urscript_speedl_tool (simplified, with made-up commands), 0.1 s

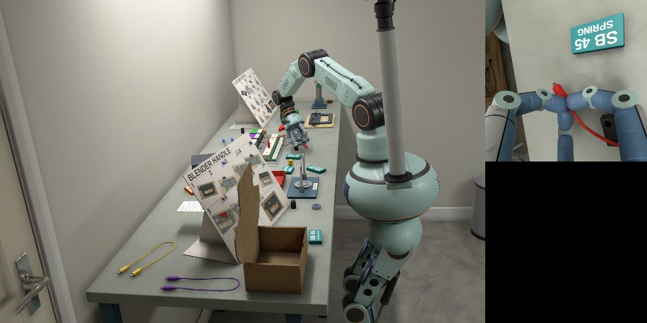R 218 729 2154, 30 80 -51, -41 60 69, 2, tips 0 -7 130, 9 4 132, -9 4 132. Base. Camera 1629, -3 34 94, 100 9 0

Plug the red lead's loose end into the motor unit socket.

speedl(in_tool([0.007, -0.058, -0.081, -0.06, -0.01, 0.01]), a=5)
rq_move(255)
set_thumb([0.000, 0.000, 0.000])
set_index([0.000, 0.000, 0.000])
set_middle([0.000, 0.000, 0.000])
set_base([0.000, 0.000, 0.00])
